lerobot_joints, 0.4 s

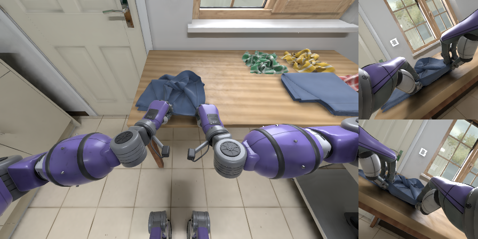R joints 94 46 -105 138 -22 -88 103, 465 -72 837, 56 14 -81, 82 1 57, 0, tips 12 45 122, 17 55 125, 3 55 125, -13 49 121. L joints 67 46 -72 135 -19 -65 80, 476 38 838, 52 -26 -82, -81 17 -57, 0, tips 16 -47 122, 19 -59 126, 4 -55 124, -12 -51 122. Torso joints 344. Base. Head 0 54. Camera 182 0 1214, 58 0 -81, 0 -100 0
{"right_j1.pos": 93.8, "right_j2.pos": 46.4, "right_j3.pos": -104.6, "right_j4.pos": 138.4, "right_j5.pos": -21.9, "right_j6.pos": -88.0, "right_j7.pos": 103.5, "right_grip.pos": 0, "right_thumb_x.pos": 12.3, "right_thumb_y.pos": 45.1, "right_thumb_z.pos": 121.6, "right_index_x.pos": 17.4, "right_index_y.pos": 54.9, "right_index_z.pos": 125.4, "right_middle_x.pos": 3.3, "right_middle_y.pos": 55.0, "right_middle_z.pos": 125.1, "right_ring_x.pos": -12.6, "right_ring_y.pos": 49.0, "right_ring_z.pos": 121.2, "left_j1.pos": 67.3, "left_j2.pos": 46.5, "left_j3.pos": -72.2, "left_j4.pos": 135.0, "left_j5.pos": -19.1, "left_j6.pos": -65.0, "left_j7.pos": 80.2, "left_grip.pos": 0, "left_thumb_x.pos": 16.2, "left_thumb_y.pos": -46.5, "left_thumb_z.pos": 121.7, "left_index_x.pos": 18.7, "left_index_y.pos": -58.6, "left_index_z.pos": 126.0, "left_middle_x.pos": 4.2, "left_middle_y.pos": -54.5, "left_middle_z.pos": 124.4, "left_ring_x.pos": -12.5, "left_ring_y.pos": -50.6, "left_ring_z.pos": 121.8, "t1.pos": 344.2, "forward.pos": 0.0, "left.pos": 0.0, "turn_left.pos": 0.0, "pan.pos": -0.1, "tilt.pos": 54.4}

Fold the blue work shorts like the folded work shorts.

{"right_j1.pos": 102.5, "right_j2.pos": 48.0, "right_j3.pos": -95.7, "right_j4.pos": 141.2, "right_j5.pos": -1.3, "right_j6.pos": -86.5, "right_j7.pos": 98.3, "right_grip.pos": 0, "right_thumb_x.pos": 18.5, "right_thumb_y.pos": 66.7, "right_thumb_z.pos": 110.7, "right_index_x.pos": 19.8, "right_index_y.pos": 36.8, "right_index_z.pos": 117.6, "right_middle_x.pos": 4.6, "right_middle_y.pos": 47.6, "right_middle_z.pos": 121.3, "right_ring_x.pos": -12.6, "right_ring_y.pos": 49.5, "right_ring_z.pos": 121.2, "left_j1.pos": 79.6, "left_j2.pos": 45.1, "left_j3.pos": -67.8, "left_j4.pos": 137.1, "left_j5.pos": 2.8, "left_j6.pos": -72.3, "left_j7.pos": 74.2, "left_grip.pos": 0, "left_thumb_x.pos": 18.9, "left_thumb_y.pos": -67.5, "left_thumb_z.pos": 110.7, "left_index_x.pos": 19.8, "left_index_y.pos": -39.8, "left_index_z.pos": 118.2, "left_middle_x.pos": 4.3, "left_middle_y.pos": -48.1, "left_middle_z.pos": 121.0, "left_ring_x.pos": -12.5, "left_ring_y.pos": -50.9, "left_ring_z.pos": 121.8, "t1.pos": 344.0, "forward.pos": -0.1, "left.pos": 0.0, "turn_left.pos": 0.0, "pan.pos": -0.1, "tilt.pos": 54.4}
